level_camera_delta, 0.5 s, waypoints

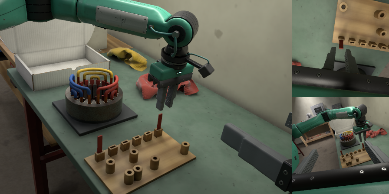R 160 180 271, -51 7 86, 86 12 50, 110. L 85 378 654, -5 100 6, -79 0 -62, 22. Camera 496, 4 48 87, 100 -9 0

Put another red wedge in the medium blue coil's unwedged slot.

R500500500500500500500 L499531499500500500500
